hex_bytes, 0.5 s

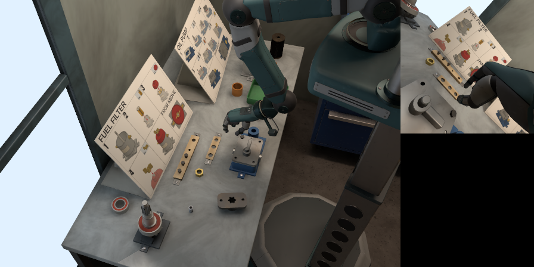R 87 1106 921, -22 97 11, -96 -24 17, 12, tips 15 28 124, 16 66 126, 6 43 75. Camera 1207, -2 77 64, 100 2 0

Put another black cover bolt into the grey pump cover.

A3DC0BA01769749517E17800800800800800800800800800
